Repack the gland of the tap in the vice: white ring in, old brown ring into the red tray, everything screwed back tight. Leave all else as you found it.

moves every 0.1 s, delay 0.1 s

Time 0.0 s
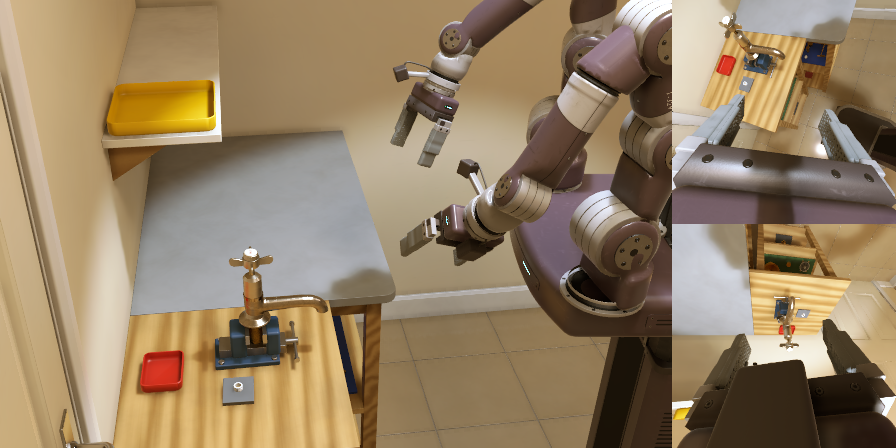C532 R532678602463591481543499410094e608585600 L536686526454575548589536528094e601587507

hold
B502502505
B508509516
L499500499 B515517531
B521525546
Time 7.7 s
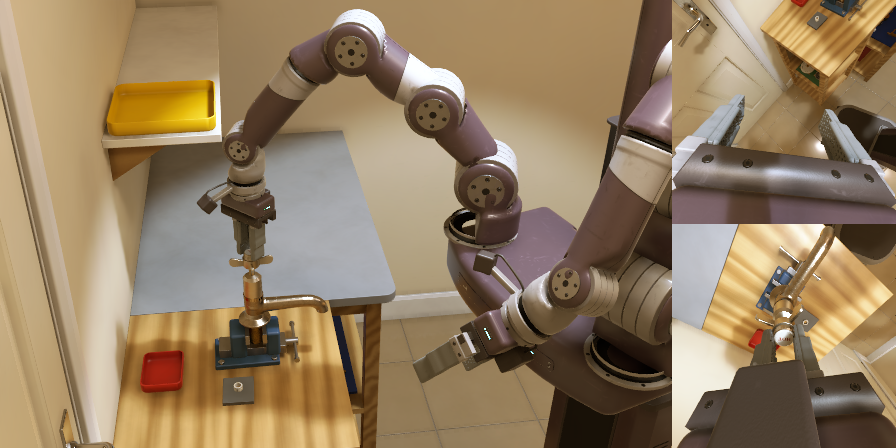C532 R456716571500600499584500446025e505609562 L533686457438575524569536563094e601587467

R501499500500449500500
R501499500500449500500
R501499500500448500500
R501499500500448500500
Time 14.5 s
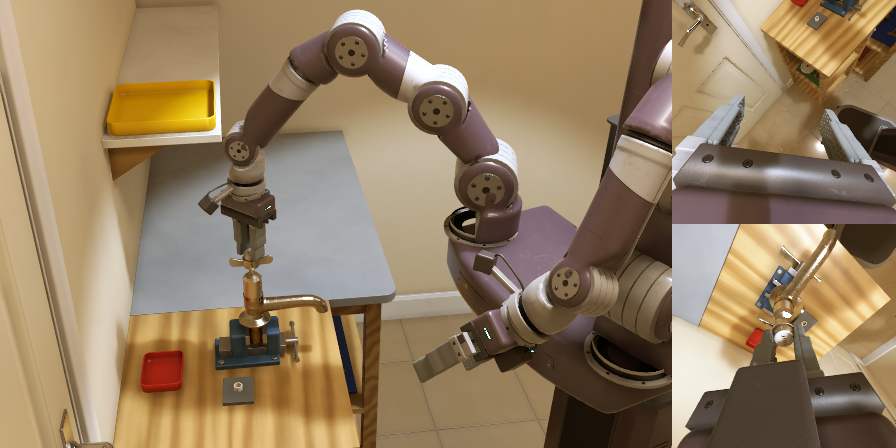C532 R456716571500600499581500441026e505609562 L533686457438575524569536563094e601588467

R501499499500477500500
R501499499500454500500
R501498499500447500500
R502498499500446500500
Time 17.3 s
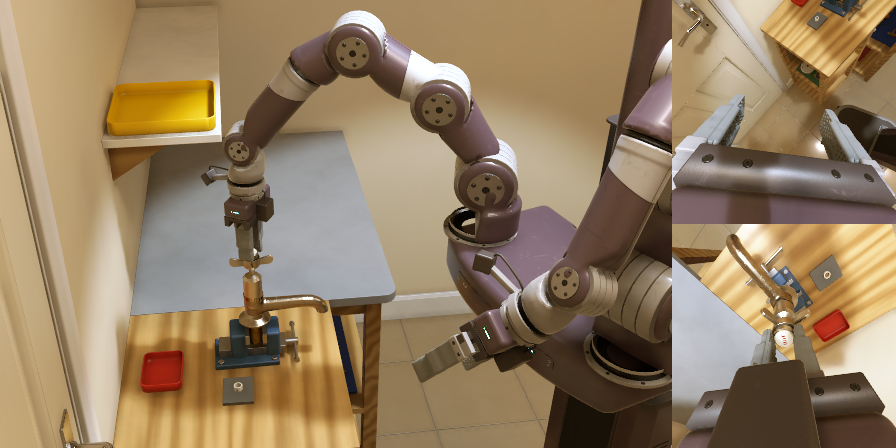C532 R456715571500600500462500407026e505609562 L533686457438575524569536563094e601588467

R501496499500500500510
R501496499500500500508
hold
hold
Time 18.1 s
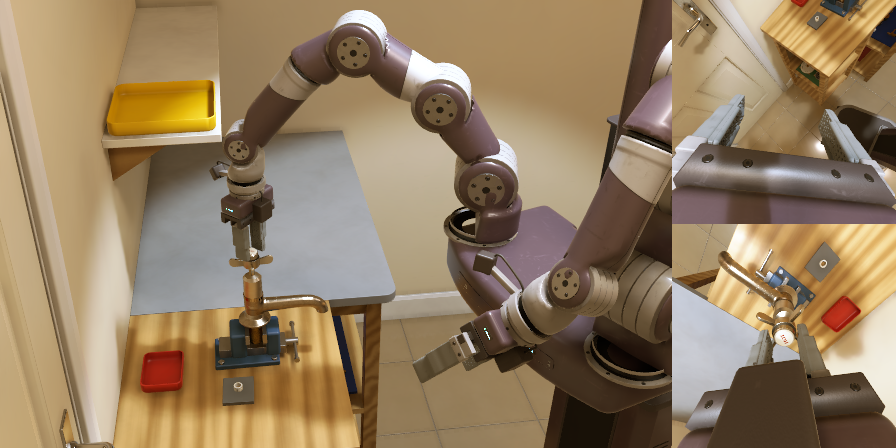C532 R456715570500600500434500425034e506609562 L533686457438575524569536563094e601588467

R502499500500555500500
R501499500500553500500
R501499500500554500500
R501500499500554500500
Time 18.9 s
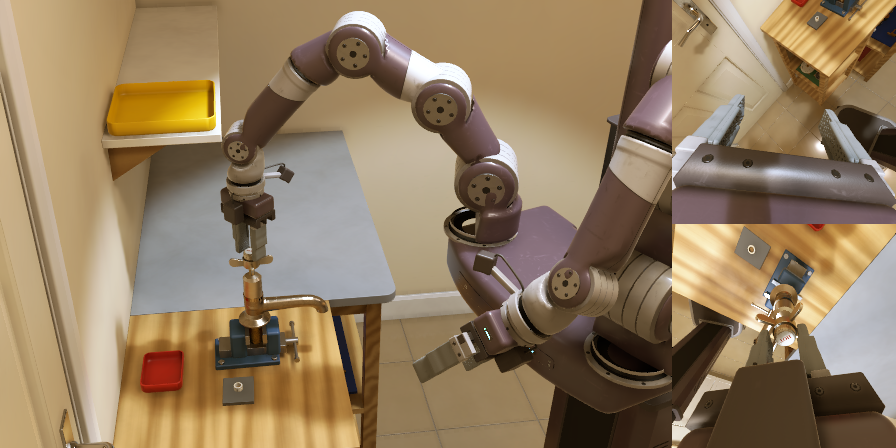C532 R456715570500600500431500573034e505610562 L533686457438575524569536563094e601588467

R501499500500553500500
R501499499500554500500
R501499499500554500500
R501499500500553501500
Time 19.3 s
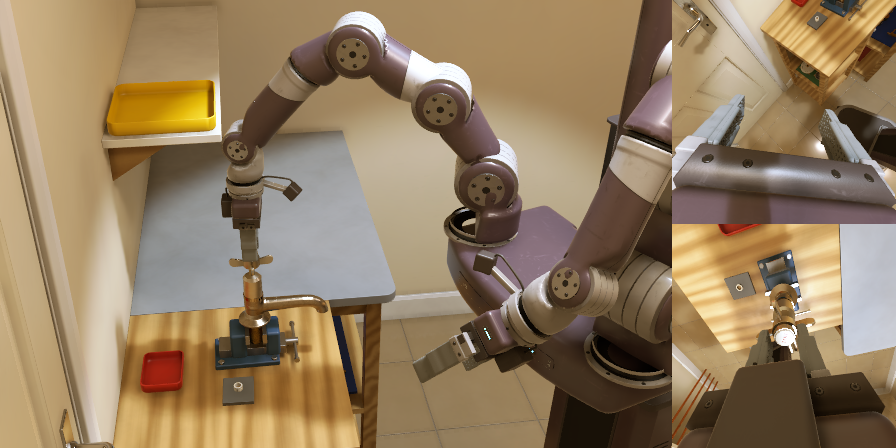C532 R456715570501600500507500600034e505610562 L533686457438575524569536563094e601588467

R501499500500554501500
R502500499500554500500
R502500499500554500500
R501499500500553500500
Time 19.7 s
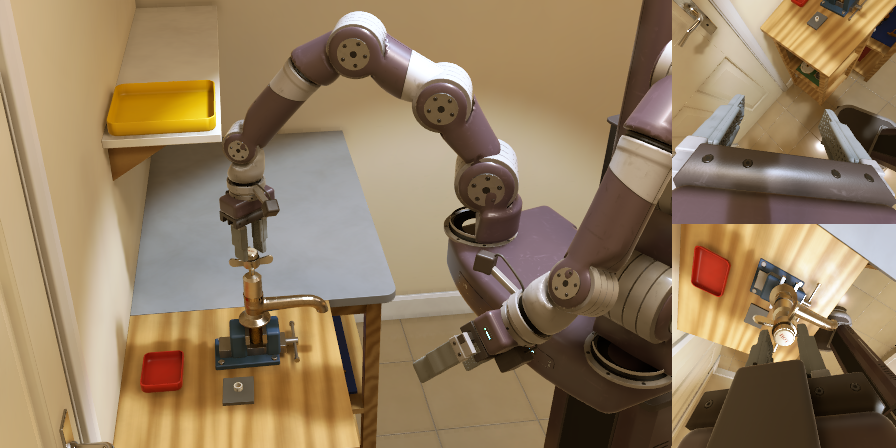C532 R456715570500600500578500563034e506610562 L533686457438575524569536563094e601588467

R501499500500554500500
R501500500500554500500
R501499500500554500500
R501499499500553500500e498497500 Le500500500
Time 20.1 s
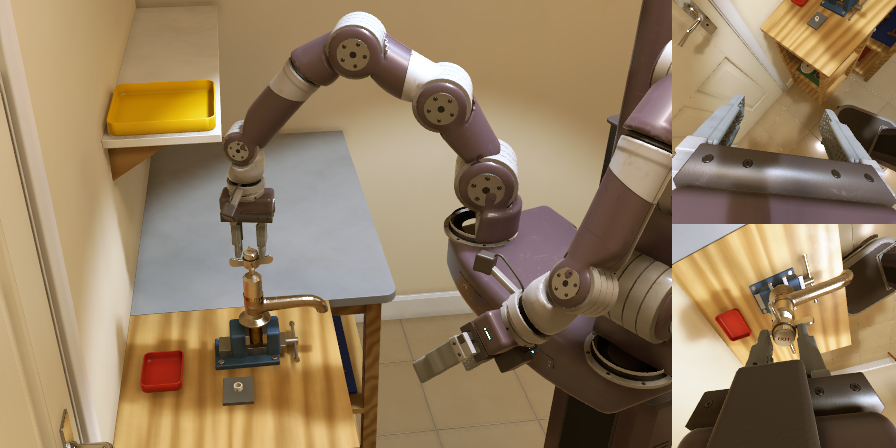C532 R456715570500600499599500485034e505610562 L533686457438575524569536563094e601588467

R501499499500542501500
R501499500500520501500
hold
hold
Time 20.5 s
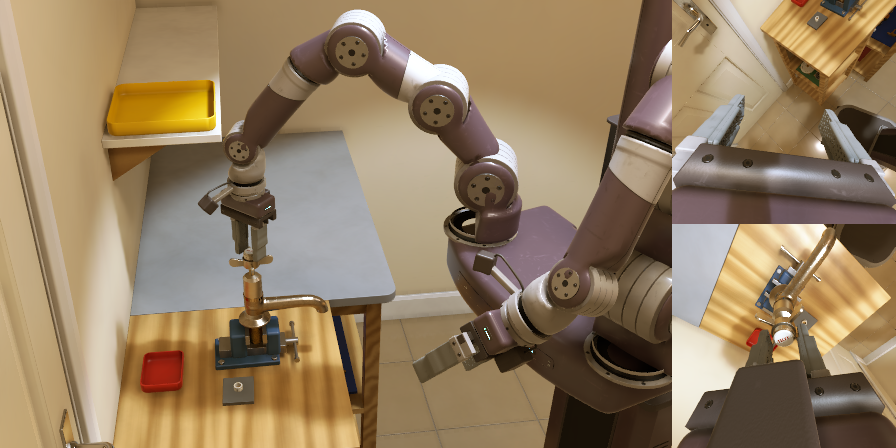C532 R456715570499600499580500440034e505609562 L533686457438575524569536563094e601588467

R501499500500499500466
hold
hold
hold
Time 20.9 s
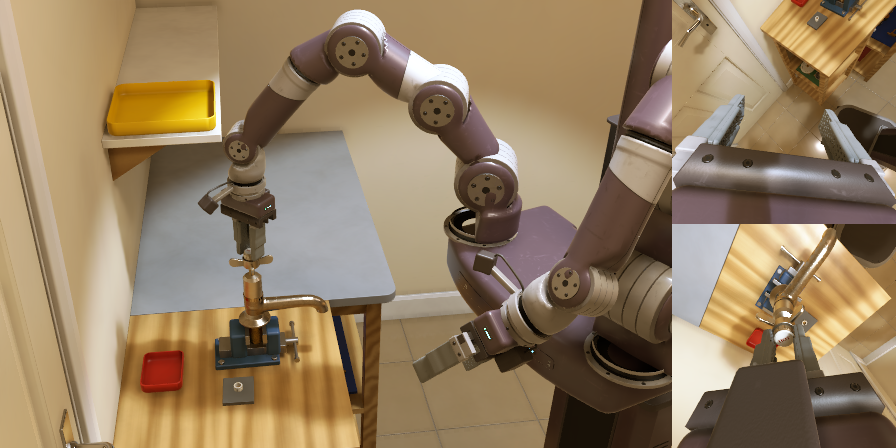C532 R456715571499600499581500441025e505609562 L533686457438575524569536563094e601588467

hold
hold
R502499499500477500500
R502499499500454500500
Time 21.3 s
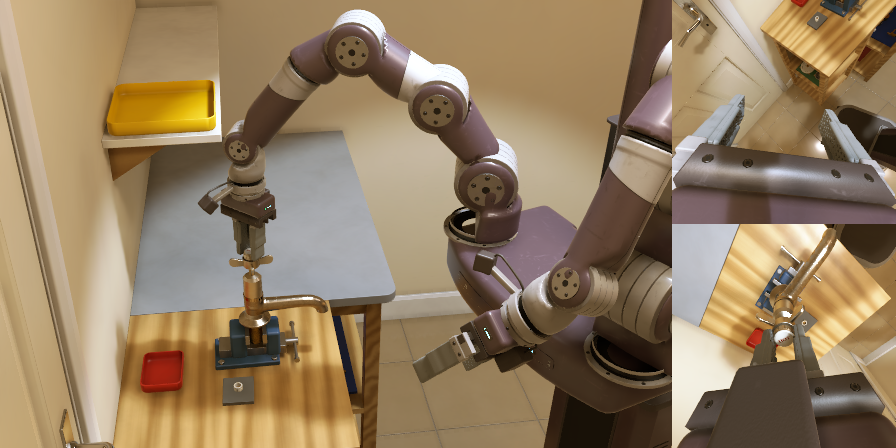C532 R456715571499600499583500445025e505609562 L533686457438575524569536563094e601588467

R502499499500447500500
R502499499500447500500
R502498499500446500500
R502498499500446500500
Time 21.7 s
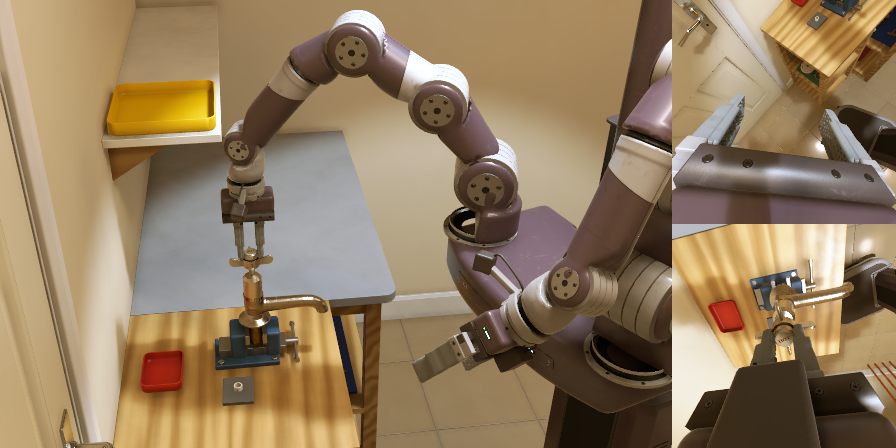C532 R456715571500600499598500522025e505609562 L533686457438575524569536563094e601588467

R502498499500446500500
R502498499500446500500
R502498499500446500500
R502498499500447500500
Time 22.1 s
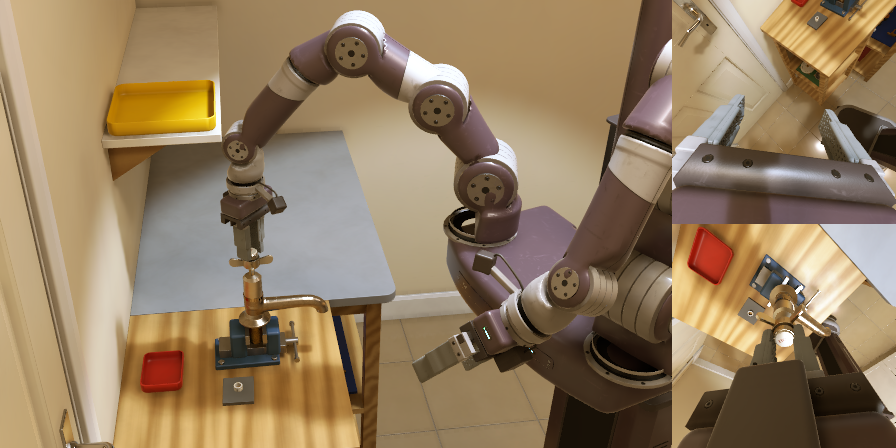C532 R456715571500600500550500587025e505610562 L533686457438575524569536563094e601588467

R502497499500446500500
R502497499500446500500
R502497499500447500500
R502497499500446500500
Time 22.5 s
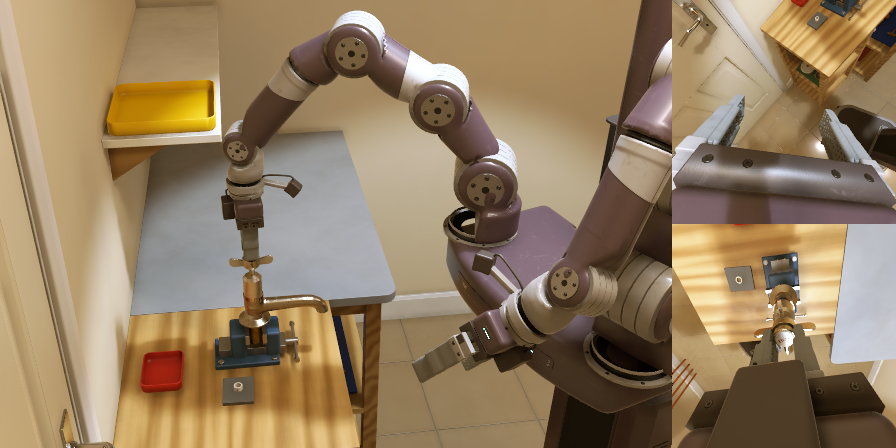C532 R456715571501600500480500598025e505610562 L533686457438575524569536563094e601588467

R502497499500446500500
R502497499500446500500
R502497499500445500500
R502496499500446500500
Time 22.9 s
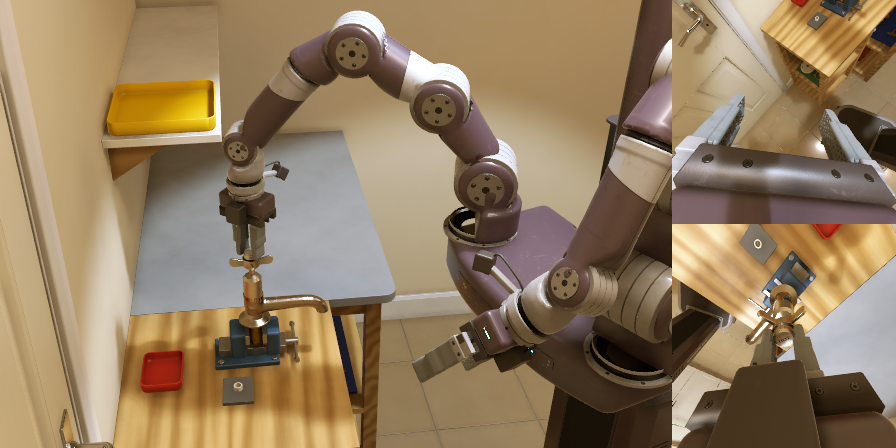C532 R456715571500600501409500542025e505609562 L533686457438575524569536563094e601588467

R502496499500446500500
R502496499500446500500
R502496499500446500500
R502496499500446500500
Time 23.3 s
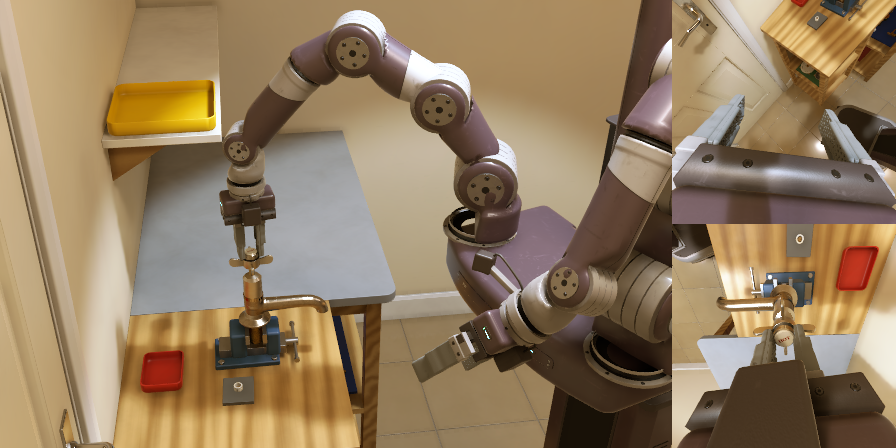C532 R456715571500600501404500472025e506609562 L533686457438575524569536563094e601588467

R502496499500446500500
R502496499500450500500
R502496499500470500500
R502496499500490500500
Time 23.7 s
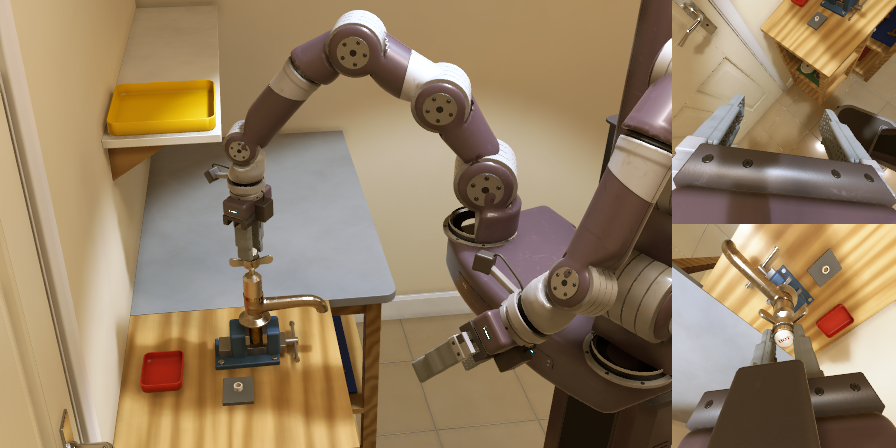C532 R456715571499600500454500411025e506609562 L533686457438575524569536563094e601588467

hold
hold
R502496499500500500510
R502496499500500500509
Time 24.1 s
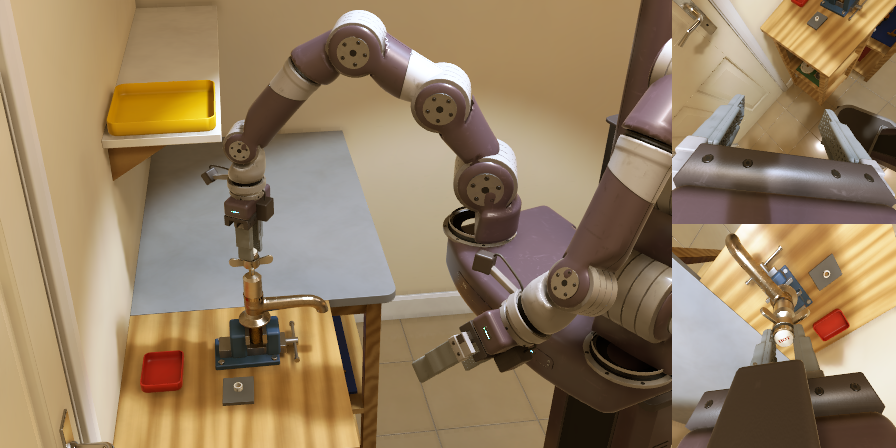C532 R456715571499600500462500408025e506609562 L533686457438575524569536563094e601588467

hold
hold
R501500500500504499500
R501500500500523499500
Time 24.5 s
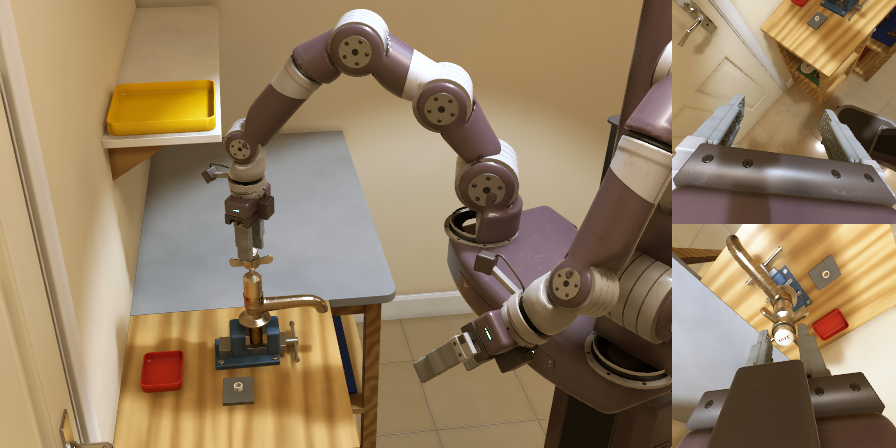C532 R456714570499600500461500408034e506609562 L533686457438575524569536563094e601588467

R501499500500543500500
R501499500500552501500
R501499500500553500500
R502499500500554500500
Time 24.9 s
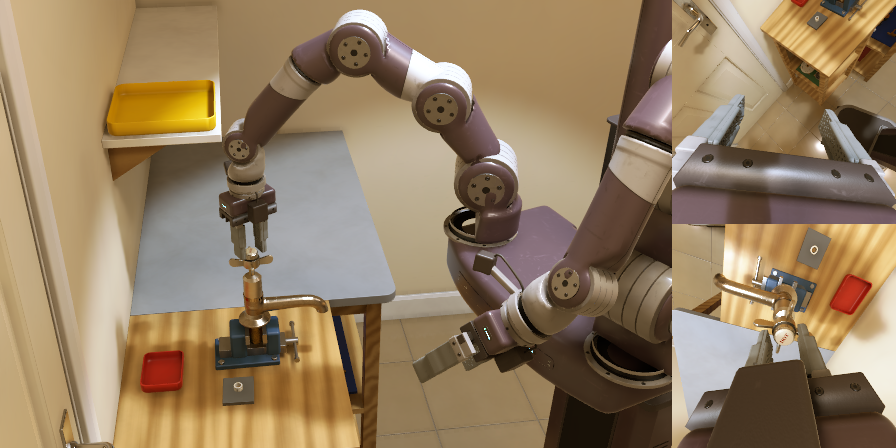C532 R456715570500600500414500450034e506609562 L533686457438575524569536563094e601588467

R501499500500554500500
R501499499500553500500
R501500499500554500500
R501499500500554500500
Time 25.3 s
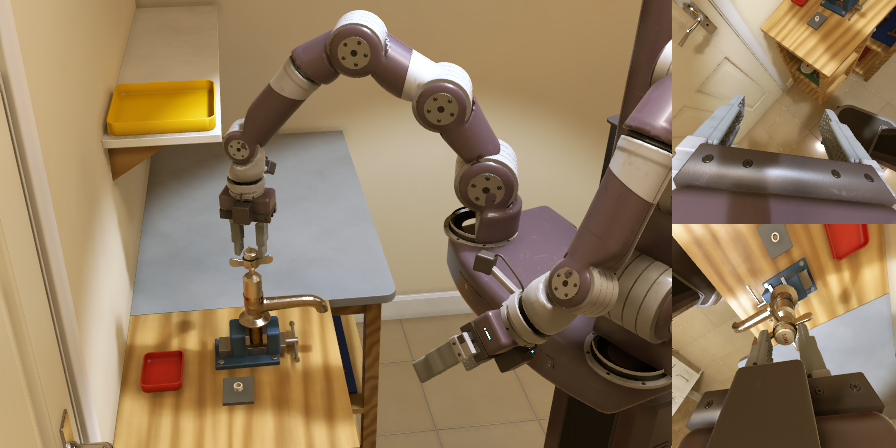C532 R456715570500600500404500530034e506609562 L533686457438575524569536563094e601588467

R501499500500553500500
R501499500500553500500
R501499499500554500500
R501499499500555500500
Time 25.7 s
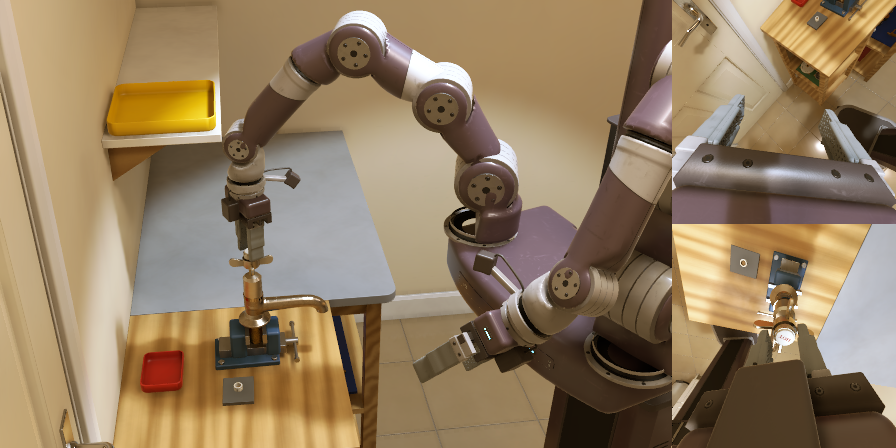C532 R456715571500600500456500590034e506610562 L533686457438575524569536563094e601588467

R501500500500554500500
R501500500500554500500
R501499500500554500500
R502499499500553500500
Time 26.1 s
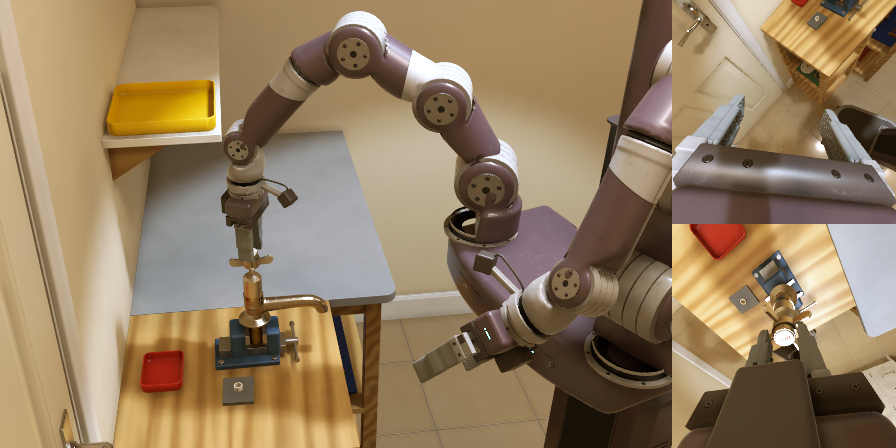C532 R456715570500600500538500593034e506610562 L533686457438575524569536563094e601588467

R502499499500554500500
R501499500500554500500
R501499500500554500500e497497501 Le500500500
R501500500500554500500
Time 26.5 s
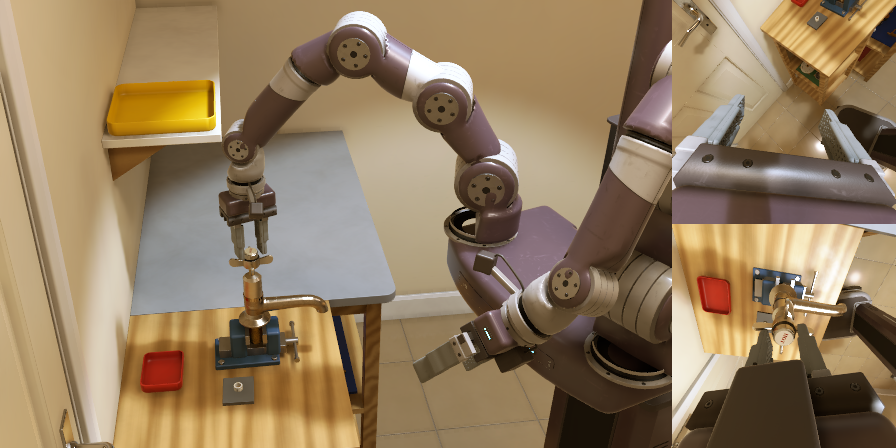C532 R456715570500600500594500535034e506610562 L533686457438575524569536563094e601588467

R501500500500554501500
R501499500500554501500
R501499499500550500500
R501499499500531500500
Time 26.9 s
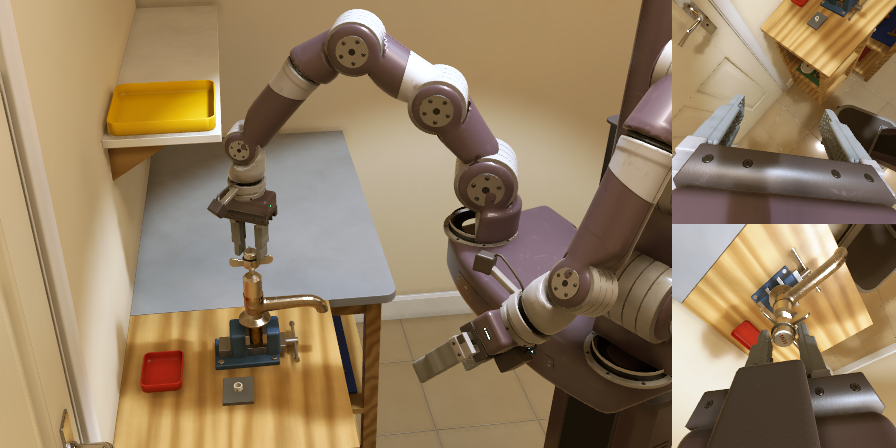C532 R456715570500600499590500456034e505609562 L533686457438575524569536563094e601588467

hold
hold
hold
R501498500500500500465
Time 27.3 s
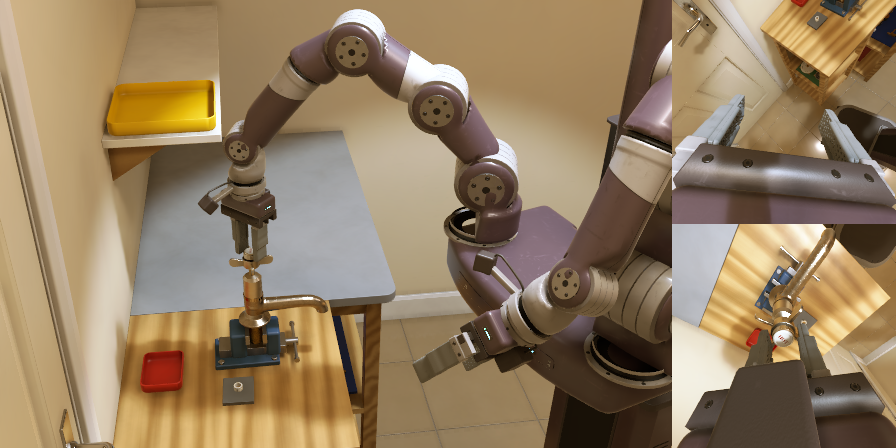C532 R456715570500600499580500441034e505609562 L533686457438575524569536563094e601588467

hold
R502499499
hold
hold
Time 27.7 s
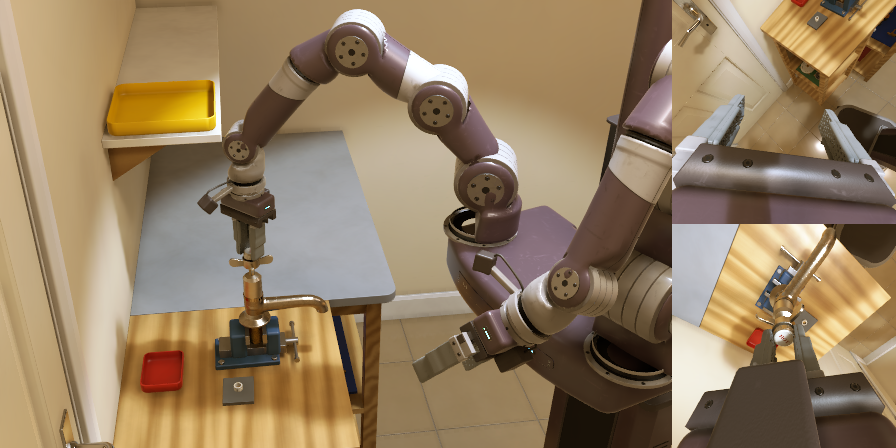C532 R456715570500600499580500441026e505609562 L533686457438575524569536563094e601588467

hold
R502499499500478500500
R502499499500456500500
R502498499500449500500
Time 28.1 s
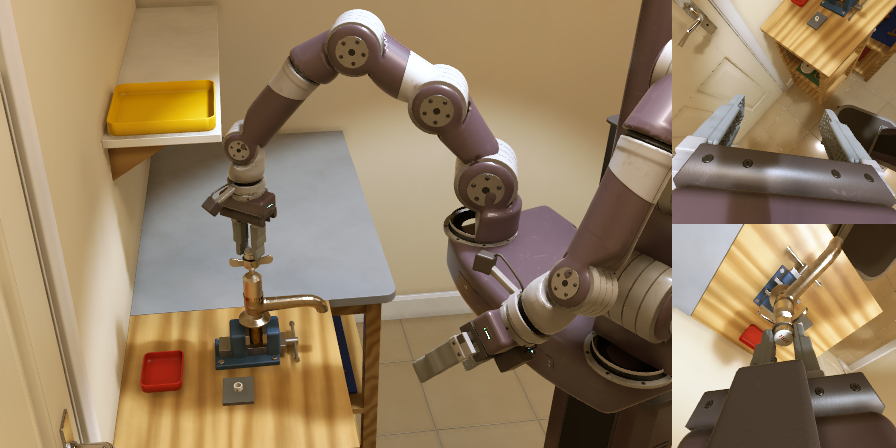C532 R456715570500600499592500460026e505609562 L533686457438575524569536563094e601588467

R502498499500448500500
R502498499500449500500
R502498499500449500500
R502498499500449500500
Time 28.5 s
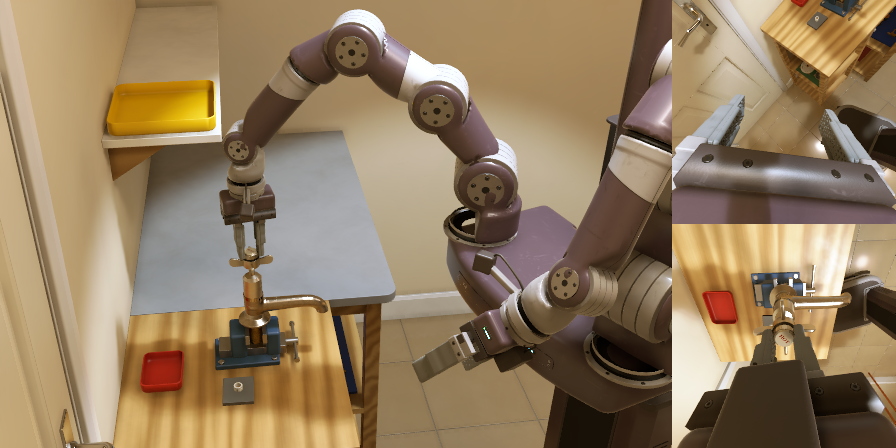C532 R456715570500600499593500537026e505609562 L533686457438575524569536563094e601588467

R502498499500448500500
R502497499500448500500
R502497499500449500500
R502497499500449500500
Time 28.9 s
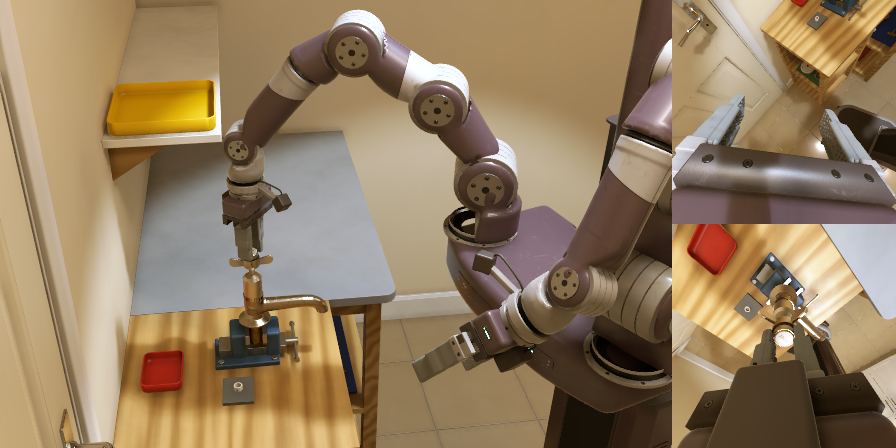C532 R456715571500600500539500592026e505609562 L533686457438575524569536563094e601588467

R502497499500448500500
R502497499500449500500
R502497499500449500500
R502496499500449500500
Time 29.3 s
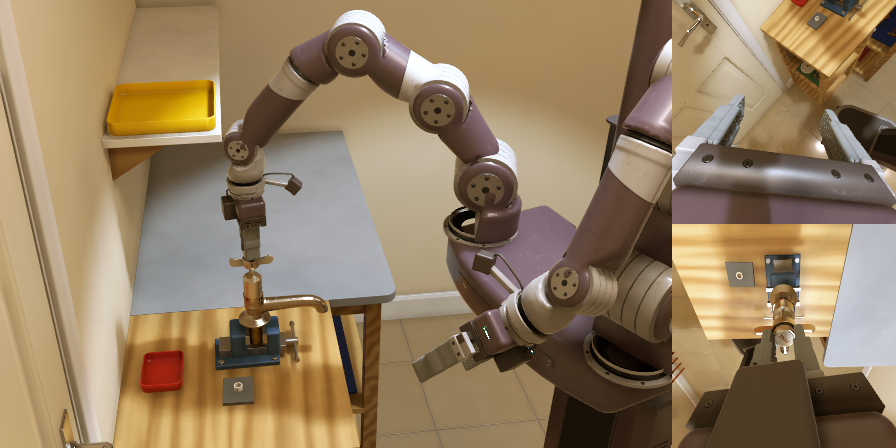C532 R456715571500600500462500593026e505609562 L533686457438575524569536563094e601588467

R502496499500448500500
R502496499500448500500
R502496499500448500500
R502496499500449500500
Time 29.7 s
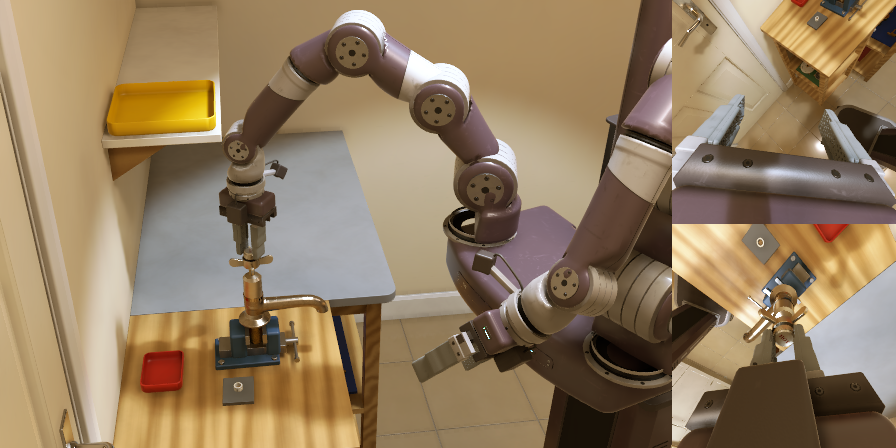C532 R456715571500600500407500538026e505609562 L533686457438575524569536563094e601588467

R501497499500453500500
R501498500500470500500
R501499500
hold
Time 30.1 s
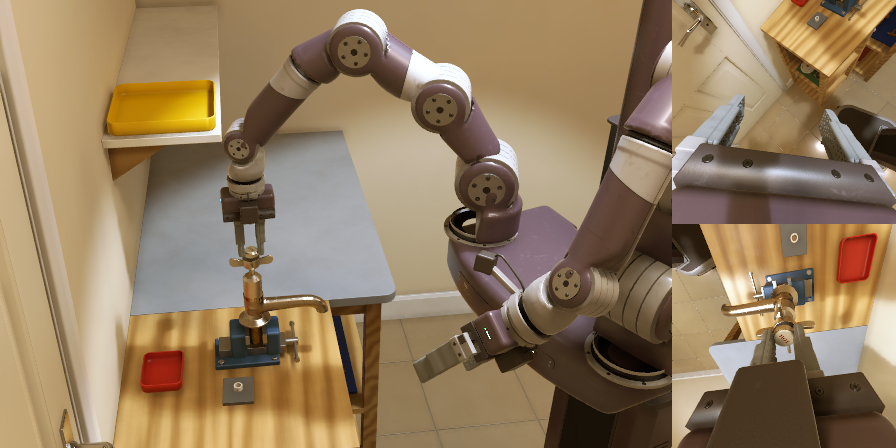C532 R456714570500600500401500483026e506609562 L533686457438575524569536563094e601588467

hold
R501488499500500502500
R500479496501500505500
R499481485501500511500
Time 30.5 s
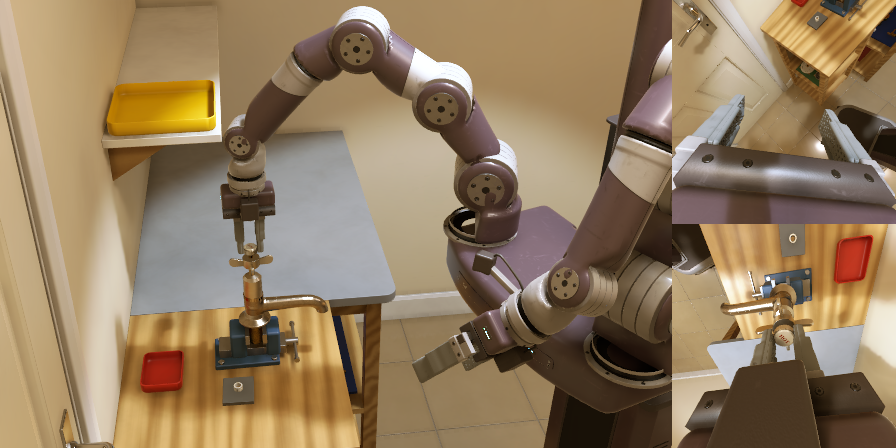C532 R456711570498600501402498483026e507608562 L533686457438575524569536563094e601588467

R498489474501500516500
R498495468500500518500
R498500465499500517500
R499504459497499512500
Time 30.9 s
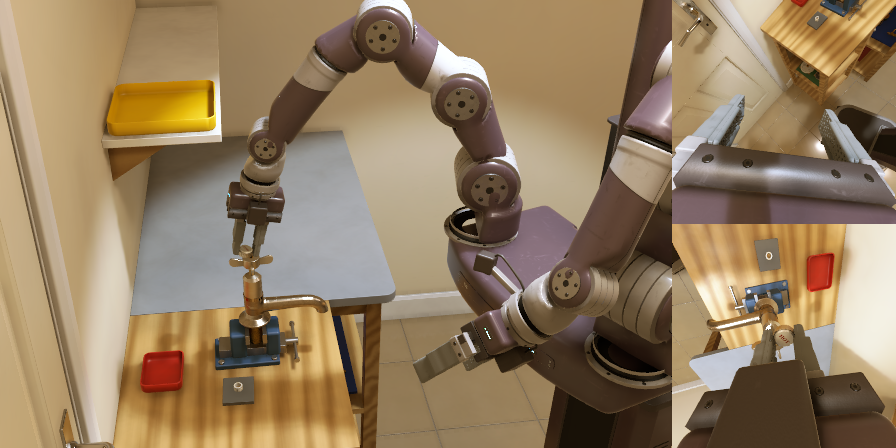C532 R454707559475597502405475483026e515601556 L533686457438575524569536563094e601588467

R501506452495499506500
R502507448495499502500
R502507445495499501500
R502510445494499500500
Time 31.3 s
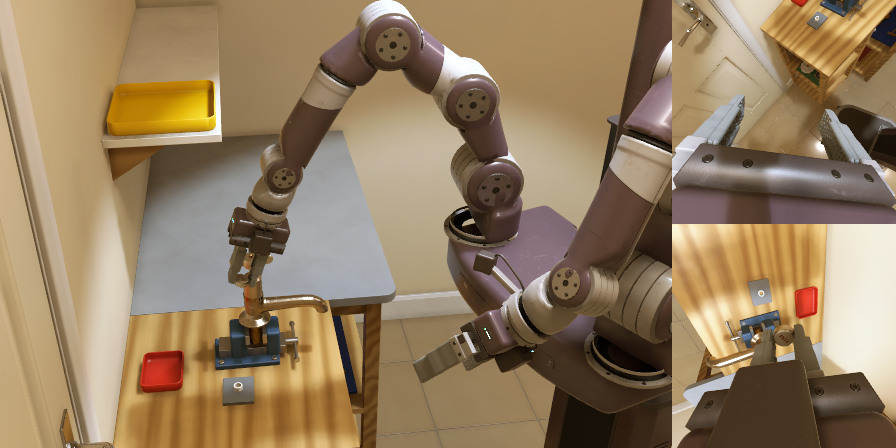C532 R454710541466594497407466483026e516601547 L533686457438575524569536563094e601588467

R503516449494499499500
R502528458495499499500
R502539469
R501547482498500500500
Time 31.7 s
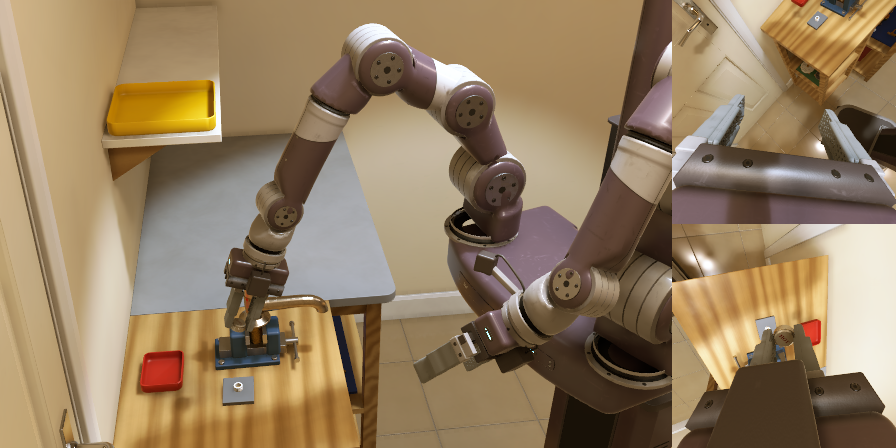C532 R454718519467594490407466485026e512607537 L533686457438575524569536563094e601588467

R501552492e483542490 Le500499500
R502554498
R503552501500500500500
R503547502502500496500
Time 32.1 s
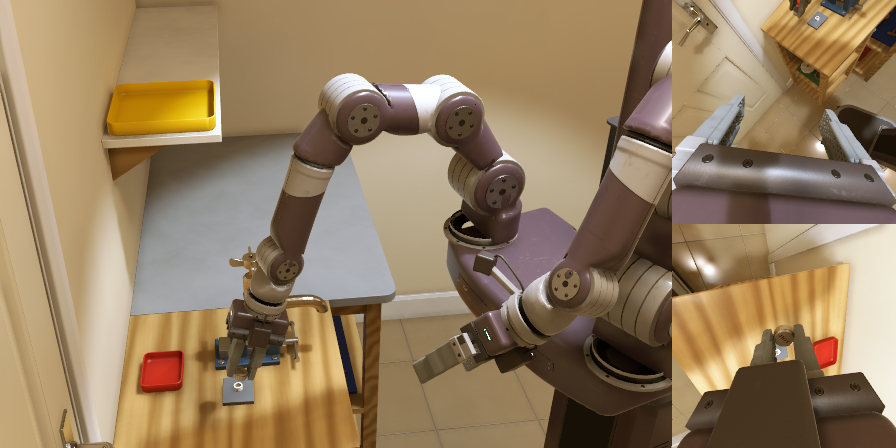C532 R454743514468594488407466485026e503624532 L533686457438575524569536563094e601588467

R503542503504500491500e477535491
R503538504506500487500e471528490 Le497498497
R505534503506500485500e477530491
R506530503506501485500e486532495
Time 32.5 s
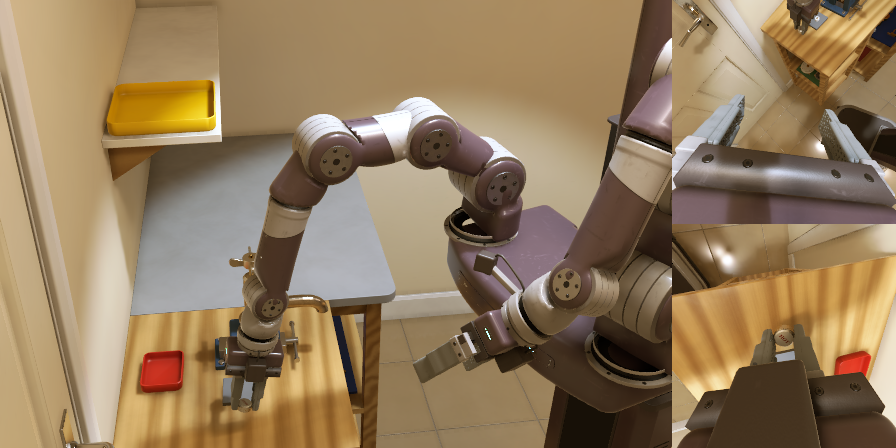C532 R456762515483598495403483483026e493640528 L533686457438575524569536563094e600587466

R505525502505500487500
R503518501503500492500
R502513501501500497500
R501510501500500499500
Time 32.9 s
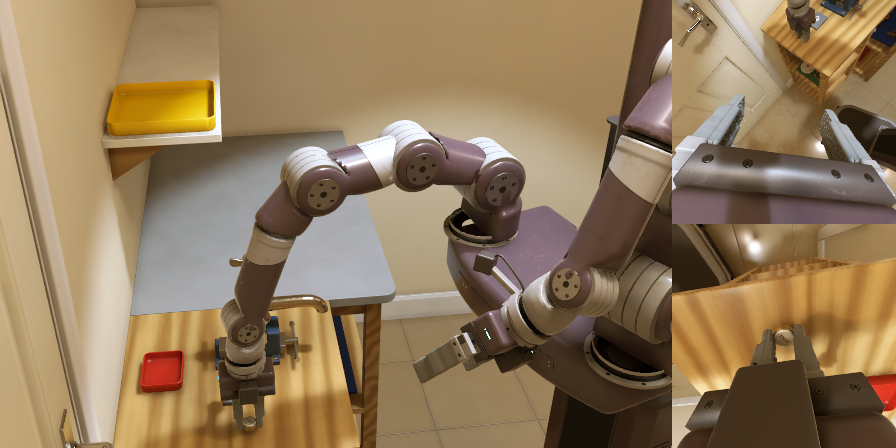C532 R457772515500600501401500483026e489652526 L533686457438575524569536563094e600587467

R500509500
R501505500
hold
hold
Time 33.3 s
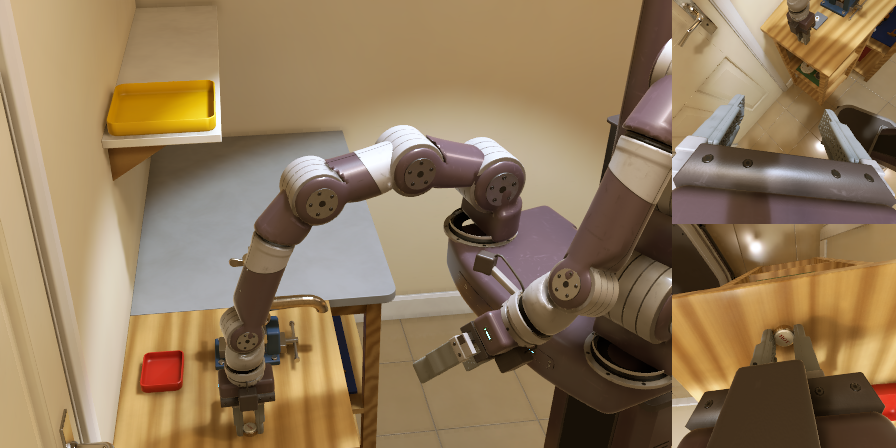C532 R457775515500600500401500483026e488656526 L533686457438575524569536563094e600587467

hold
hold
R500500501
hold
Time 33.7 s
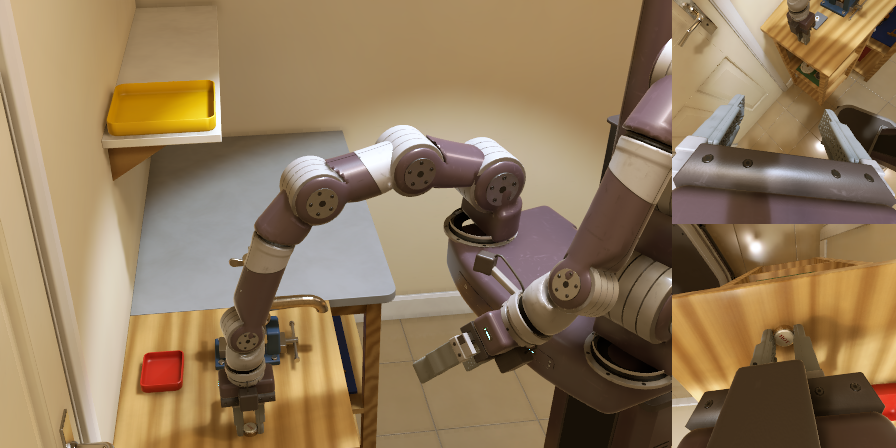C532 R457775515500600500401500483026e488656526 L533686457438575524569536563094e600587467

hold
R501500501500500500512
hold
hold
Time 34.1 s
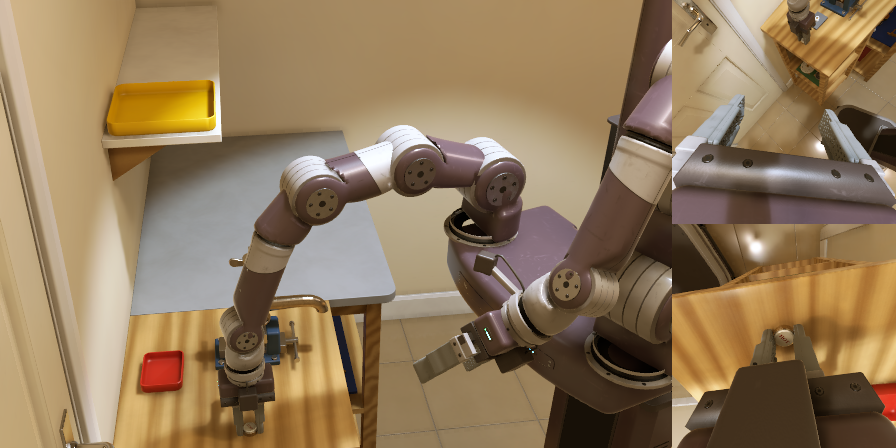C532 R457776516501600500401501483037e488657526 L533686457438575524569536563094e600587467

hold
hold
hold
R500487500500501502500
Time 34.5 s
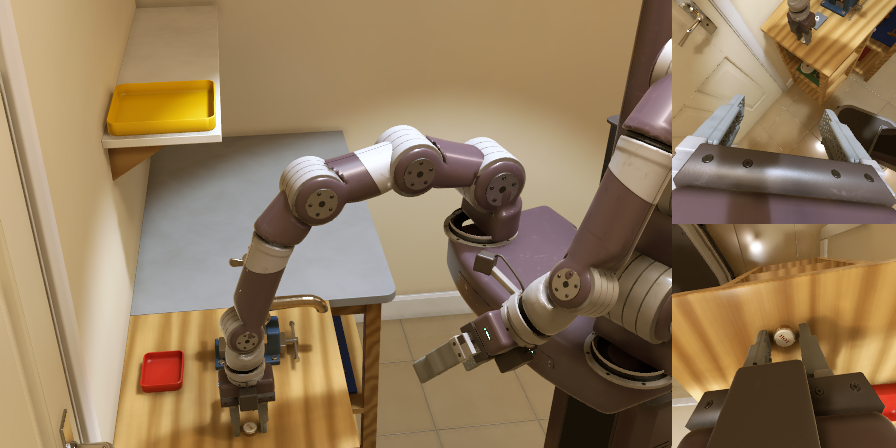C532 R457776516500600500401501483038e488657527 L533686457438575524569536563094e600587467

R500476500499501503500
R499470499497502508500
R498469499495503513514
R497471499494503513500
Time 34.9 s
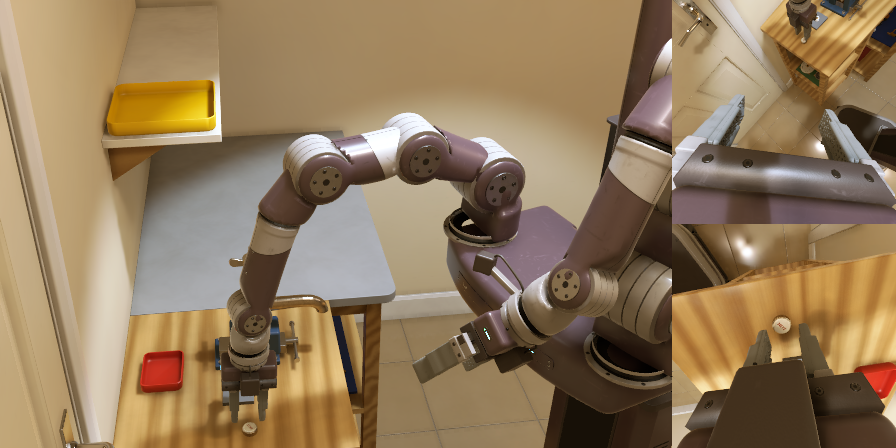C532 R456765515491600497401490486040e490647527 L533687457438575524569536563094e600587467

R498476500495503511500
R498477499496502511500e520484507 Le500499500
R498470498495504509500e530483510 Le500499500
R500460499495508507500e531475511 Le500499500
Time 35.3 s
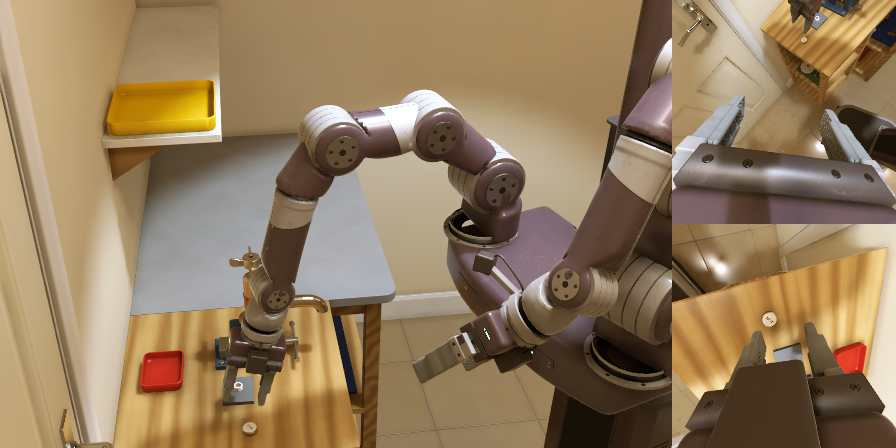C532 R455754515473596490404472491052e496636529 L533687457438575524569536563094e600587467

R501451500495511504500e522464507
R500447500495513500500e511455504 Le501502500
R499447502496514498500e510454505 Le503505503
R501448506496515497500
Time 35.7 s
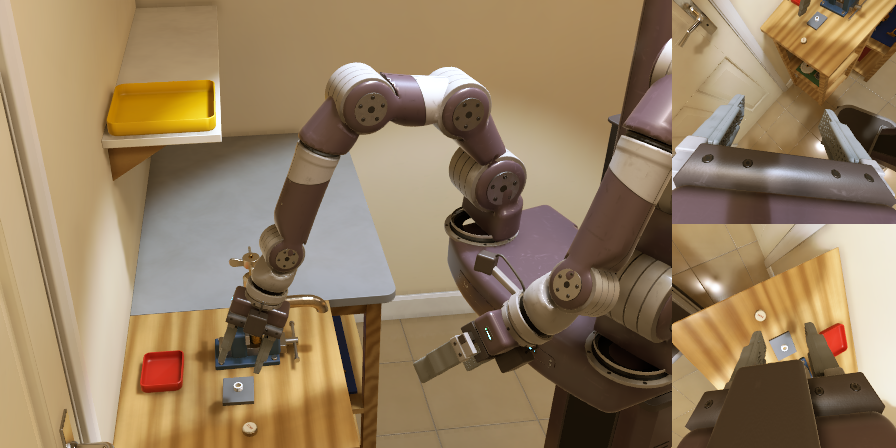C532 R455733515467593488406468511052e506621533 L533687457438575524569536563094e600587466

R500453518497515498500
R500460532498514498500
R500472545499515498500
R499484552500515499500
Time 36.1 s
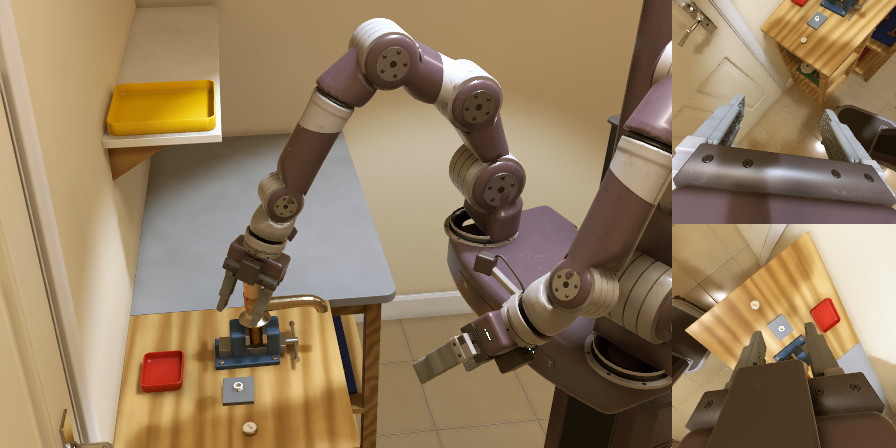C532 R454713525466594491410471532052e515606540 L533686457438575524569536563094e600587467

R499491556501515499500
R499494556501514498500
R500494552501512495500
R502495548502510491500
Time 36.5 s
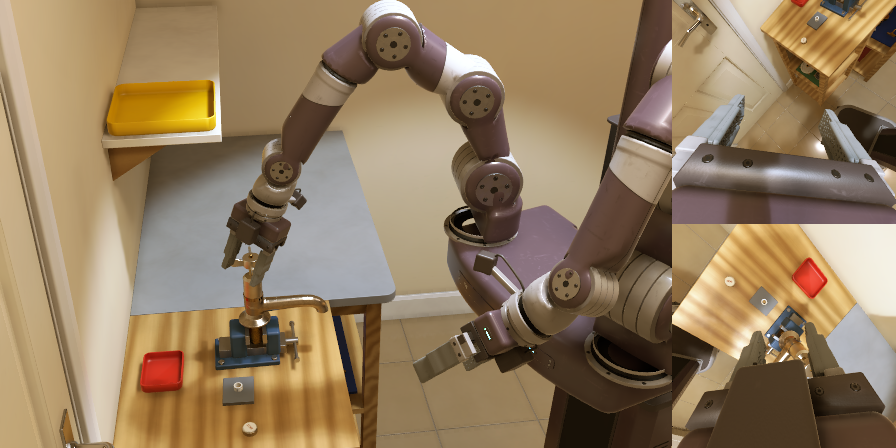C532 R454709548467594498418473551052e517602550 L533686457438575524569536563094e600587467

R503496542502508487500
R504497537501506483500
R504504530500504482500
R504512523499504484500
